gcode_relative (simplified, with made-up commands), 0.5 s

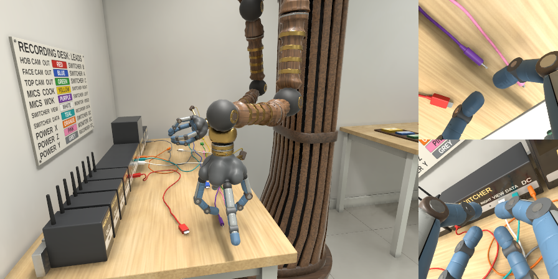R 541 -31 155, 96 17 -24, -20 -21 -96, 31, tips 0 -25 179, 25 0 179, 0 25 179, -25 0 179. L 411 545 54, 0 -1 -100, -100 1 0, 24, tips 0 22 163, 143 0 160, 0 -22 163, -143 0 160. Base. Camera 535 1170 436, -14 -96 -25, -99 15 -3

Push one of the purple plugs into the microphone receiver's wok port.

T1 G91 G1 X-33.4 Y10.7 Z12.7 A20.3 B1.5 C2.9 S30.7
